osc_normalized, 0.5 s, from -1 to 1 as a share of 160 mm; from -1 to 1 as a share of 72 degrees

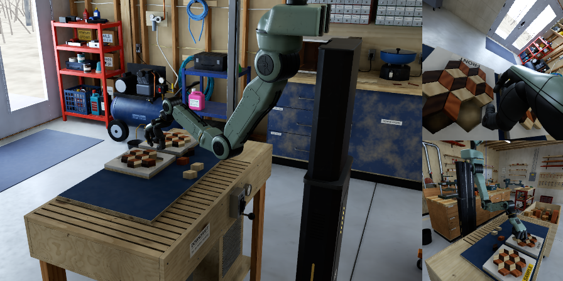R 704 -237 76, -1 -2 -100, 92 -40 0, 21, tips 22 28 129, 22 84 131, 8 53 82, -13 50 73. Base. Camera -304 1361 827, 39 -85 -36, -91 -41 0

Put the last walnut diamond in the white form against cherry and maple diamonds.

[-0.400, -0.434, 0.014, 0.009, 0.002, 0.408, 0.62, 0.000, 0.002, -0.006, 0.000, 0.001, -0.006, 0.000, -0.008, 0.035, 0.000, -0.010, 0.032, 0.000, 0.000, 0.000]
